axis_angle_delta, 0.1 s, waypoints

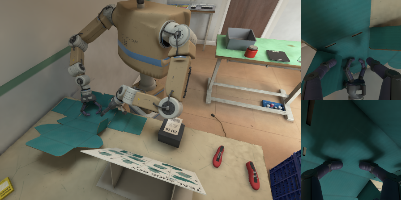R 421 -74 4, 22 44 -87, -90 45 0, 33, tips 0 -25 130, 0 25 131. L 348 16 62, 38 -51 -77, 92 28 27, 71, tips 0 45 146, 0 -42 147. Base. Camera 527 646 735, -46 -54 -70, -74 67 -3

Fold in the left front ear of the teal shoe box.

right position: -0.2 0.1 -0.6; rotation: -0.97 -0.02 0.22 0.8; gripper: 4.2; thumb: 0.0 0.0 0.1; index: 0.0 0.8 0.5
left position: -0.4 -2.4 -2.2; rotation: -0.48 0.75 0.46 16.4; gripper: 7.0; thumb: 0.0 0.1 0.0; index: 0.0 0.0 0.0
base: 0.0 0.0 0.0
